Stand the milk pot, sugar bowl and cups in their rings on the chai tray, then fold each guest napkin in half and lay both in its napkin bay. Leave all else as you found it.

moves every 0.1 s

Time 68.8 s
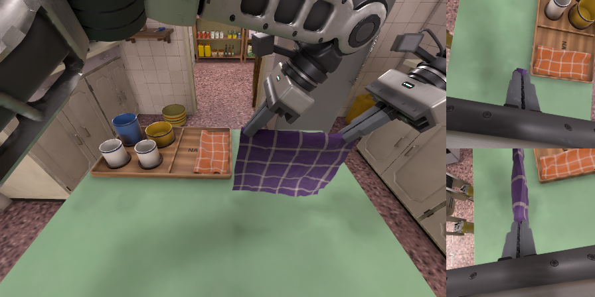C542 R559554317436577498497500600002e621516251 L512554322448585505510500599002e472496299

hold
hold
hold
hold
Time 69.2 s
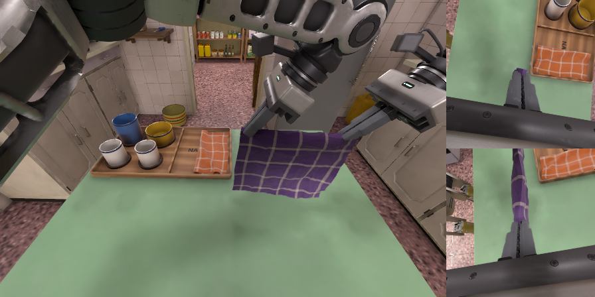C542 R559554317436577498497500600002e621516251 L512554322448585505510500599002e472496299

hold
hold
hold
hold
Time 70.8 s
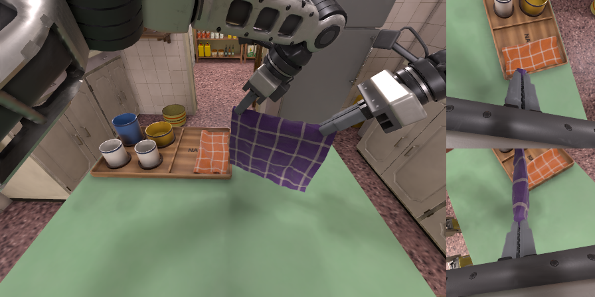C542 R549553322439575525538500593002e622514247 L509555346452583528551500586002e470498302

R483500510500518501500 L499501534501518501500e496504504
R482500510500518501500 L500500533501518501500e495505504
R481499511501518501500 L500499532501518501500e495504504
R481499511501518501500 L501500532501518500500e495504504
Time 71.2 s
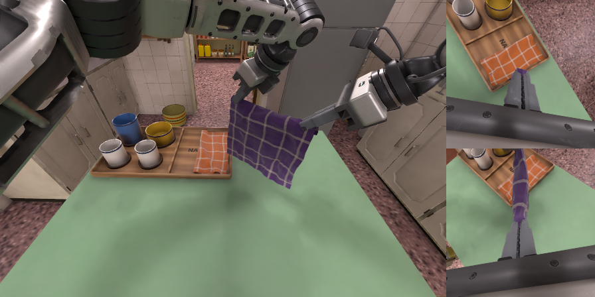C542 R541553327446574541561500579002e619508250 L509555361460583540572500570002e468500303

R481500512500518501500 L502500531501517500500
R480500513500518501500e477469514 L502500530501517501500
R479499513501518500500e472466515 L503499530502518501500
R479499513501518500500e471474518 L503500529502518500500
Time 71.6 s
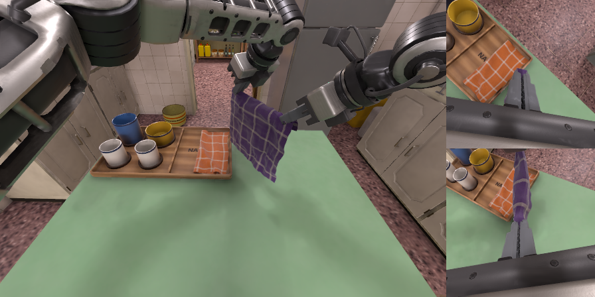C542 R532553332459573554579499561002e610496256 L510554374472581551588500548002e467503305

R478500514501518501500e472483521 L504500527501518500500
R478500516501518502500e469486523 L505500527501518500500
R478500517501518501500e465486523 L506500526501518500500
R477499518501518501500e461488523 L505500525502518500500
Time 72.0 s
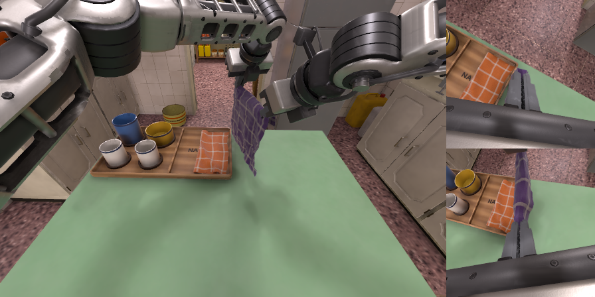C542 R523553340474572564593500538002e596489265 L512554386486581557597500523002e465507307

R477499518501518501500e459491522 L505500523502518500500
R478501518500518501500e459494521 L506501522501517500500
R480508516500515501500 L504508518501515500500
R482516512501512500500 L501516514501512500500
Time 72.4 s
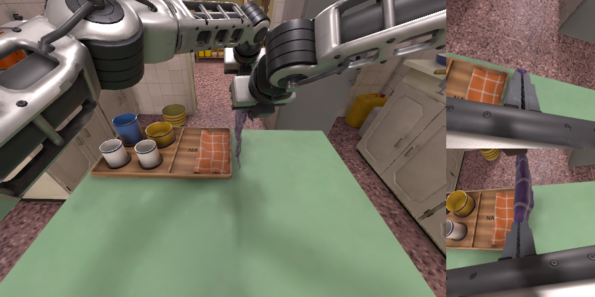C542 R513555347489571569599500515002e578487275 L514557394500580560600500500002e464511309

R480521507501507500500 L490522509
R477524503 L480524504500502500500
R473523500 L473523501
R471520500e471511512 L470520501
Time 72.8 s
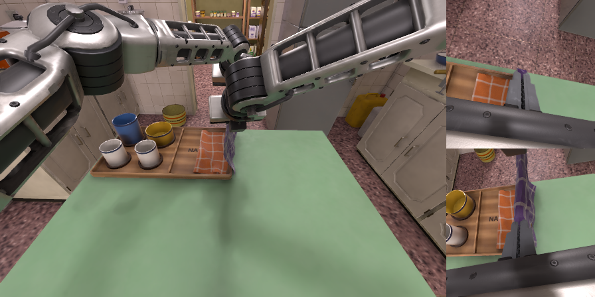C542 R503565348492571570599500511002e567492282 L505567396502580560600500496002e455515312

R468515500e469509509 L467515501e471497502
R465511500 L465510501
R463506500 L464505501
R463504500 L463504501
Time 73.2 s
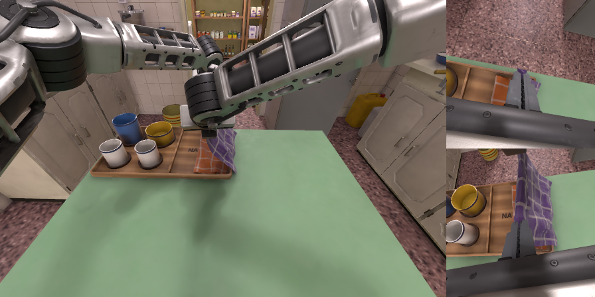C542 R487569349492571570599500511002e553496286 L490571396502580560600500496002e441513312

R464507500 L464508502
R466513501e474524508 L466514502
R470521501e481535512 L470522502
R474527500e485541512 L475527501
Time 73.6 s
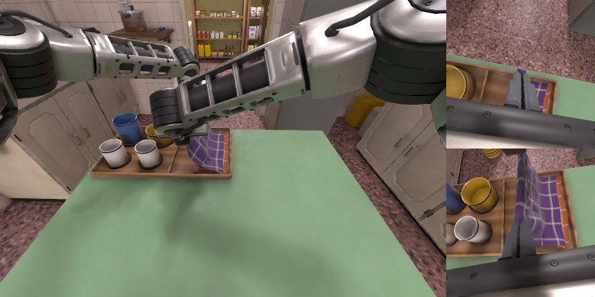C542 R473576349492571570599500511002e542507290 L476578397502580560600500496002e430515311

R477530500e486543509 L477530501
R478530500e485541505 L478530501
R481527500e486537503 L481527501e488517499
R485522500e488532501 L485521501
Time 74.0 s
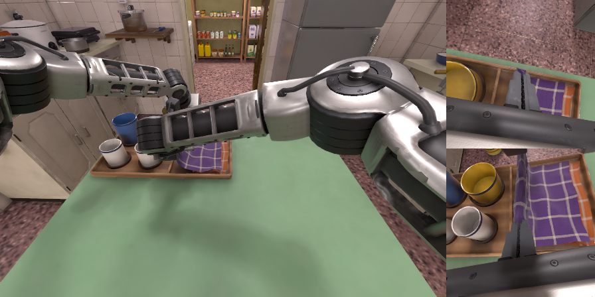C542 R464589349492571570599500511002e535524292 L467590397502580560600500496002e424522311

R493513500 L492512501501500500500
R498504499
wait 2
L500500501
R502501500 L502500501
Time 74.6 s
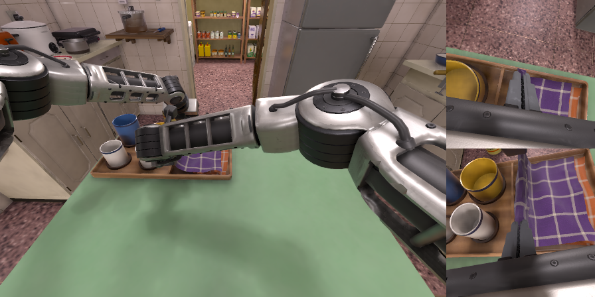C542 R463591349492571570599500511002e533530292 L465593397502580561600500496002e423524311

R511504500 L509503501500499500500
R520508500500498500500 L517507501
R527511501 L523509501500498500500
R530512501499498500500 L526510501500498500500
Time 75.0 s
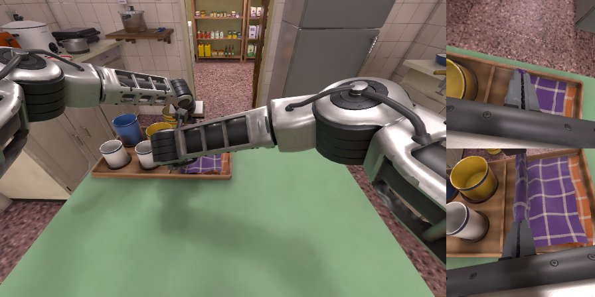C542 R470594350491571570599501513002e541530294 L471596397501580560600500498002e428526312

R530512501499498499500 L526510501500497500500
R530512501500498499500 L526510502501497500500
R530514500500498500500 L525511501501498500500
R527515500499498500500 L523513501500498500500
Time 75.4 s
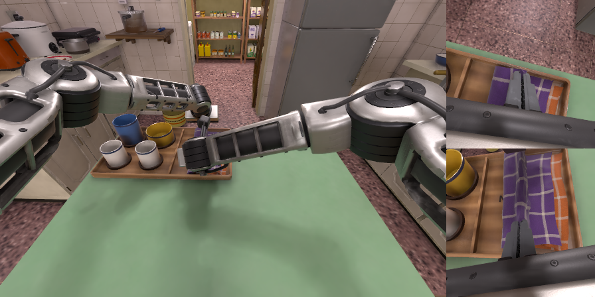C542 R483600350489571570599500516002e553531295 L483600398499580561600500502002e439530314

R517517501 L514516501
R506520500500499500500e501508501 L505519501
R500519500 L499519500
R498514500 L498515500
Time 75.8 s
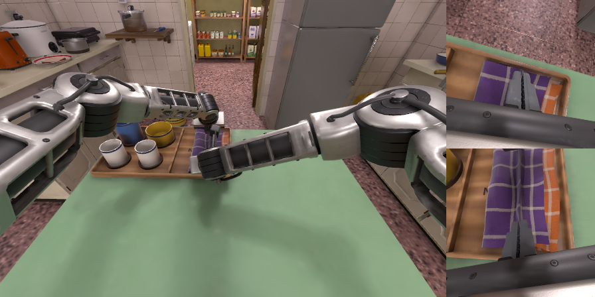C542 R488607350488571569598500518002e556533295 L486607398498580560600500503002e444535314

R499508500 L499507501
L500503500
R500501499
hold
hold
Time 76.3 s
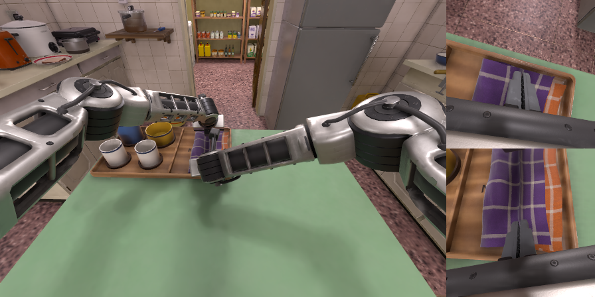C542 R487609350488571569598500518002e555535295 L486609398498580560600500503002e444537315

R503502499500500500512 L503501500500500500512
R507502499500500500527 L506502500500499500527
R509502500 L508502500
R509502500499500500540 L508502500500500500514
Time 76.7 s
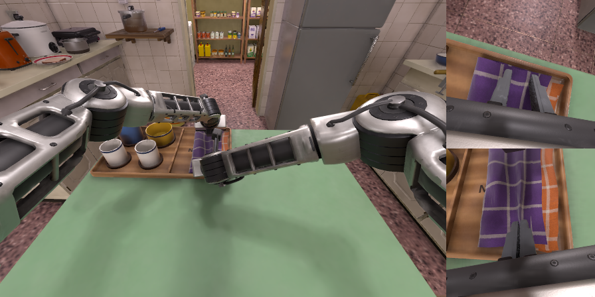C542 R489609350487571570598500518002e557535296 L488609398497580561600500504029e446537315

R509502499499500500540 L509502500
R510501499499501500540 L509500500
R507491500500500500531 L507492500e505492500
R504479501 L504480500
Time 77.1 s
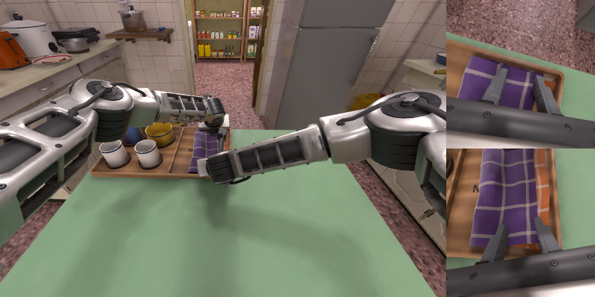C542 R493608350487571569598500518043e560533295 L491608398498580560600500504043e449536314

R503465500 L500464500
R505458496e510469497 L495457498
R515458488500499500500e522465493 L482459493499499500500
R526463479500498500500 L468464487498498500500
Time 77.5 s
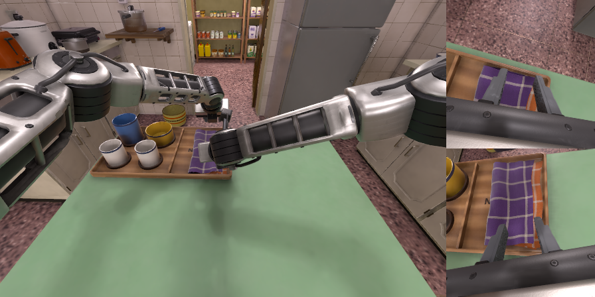C542 R496591347487571569598500519043e567521293 L488592396497580560600500504043e442525314

R532468473500497500500 L459469484498498499500
R534471471501497500500 L457472484498498499500
R535473471501497500500e540477477 L456474484498498500500e459479485
R533475472500497500500e538477474 L459475484498499500500
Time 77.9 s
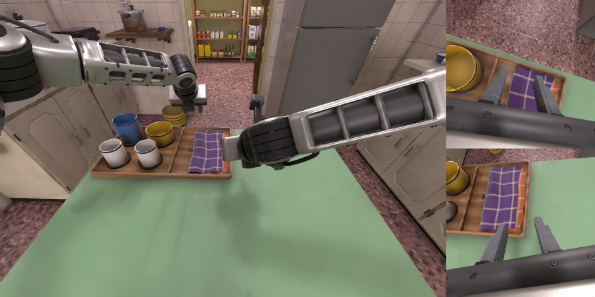C542 R511578335483570570597500523043e585510285 L470579390496581558600500507043e422515309

R527479477500498500500 L466480487498499500500
R519486484 L476487491
R510493492500499500500 L488494496
R504498498 L496498498499499500500
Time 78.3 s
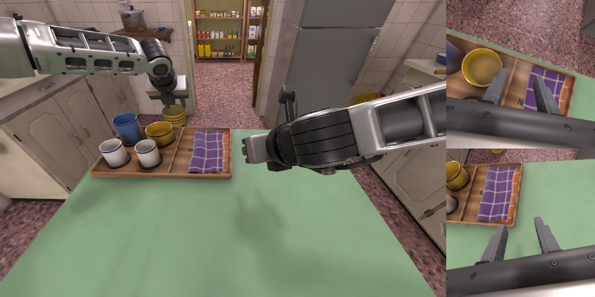C542 R519571328482570569597500525043e595505277 L459572385496582557600500508043e412512304

hold
hold
hold
hold
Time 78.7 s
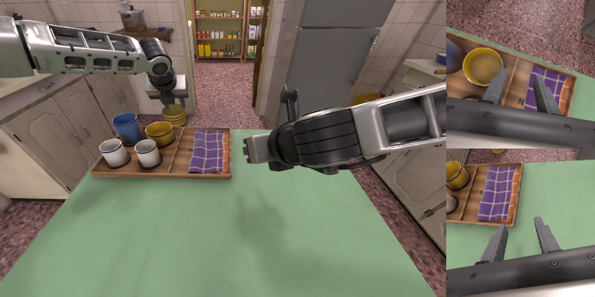C542 R519571328481570569597500526043e595505277 L459572385495583556600500509043e412511304

hold
hold
hold
hold
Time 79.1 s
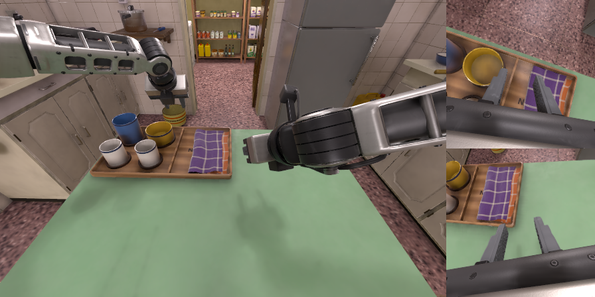C542 R519571328481570569597500526043e595505277 L459572385495583556600500509043e412511304

done
